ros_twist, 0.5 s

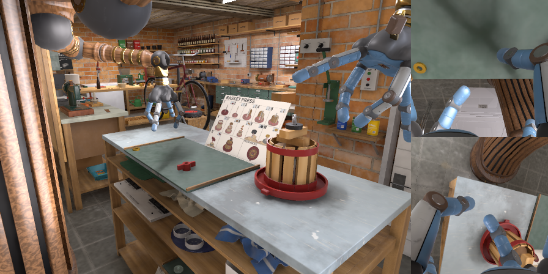R 456 -496 328, -39 23 -89, 53 85 0, 27, tips 0 -24 179, 146 0 158, 0 23 179, -146 0 157. L 514 333 165, 1 0 -100, 67 -75 1, 67, tips 0 50 179, 146 0 158, 0 -37 167, -146 0 157. Base. Camera -117 -721 439, 61 74 -27, 77 -64 -2

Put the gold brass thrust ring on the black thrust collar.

right_twist: {linear: {x: 0.000, y: 0.001, z: 0.000}, angular: {x: 0.00, y: 0.00, z: 0.00}}
right_gripper: {position: 0.027}
right_thumb: {thumb_x: 0.000, thumb_y: 0.000, thumb_z: 0.000}
right_index: {index_x: 0.000, index_y: 0.000, index_z: 0.000}
right_middle: {middle_x: 0.000, middle_y: 0.000, middle_z: 0.000}
right_ring: {ring_x: 0.000, ring_y: 0.000, ring_z: 0.000}
left_twist: {linear: {x: -0.079, y: 0.257, z: -0.122}, angular: {x: 0.00, y: 0.00, z: 0.00}}
left_gripper: {position: 0.050}
left_thumb: {thumb_x: 0.000, thumb_y: -0.020, thumb_z: -0.025}
left_index: {index_x: 0.000, index_y: 0.000, index_z: 0.000}
left_middle: {middle_x: 0.000, middle_y: 0.005, middle_z: -0.008}
left_ring: {ring_x: 0.000, ring_y: 0.000, ring_z: 0.000}
cmd_vel: {linear: {x: 0.000, y: 0.000}, angular: {z: 0.000}}
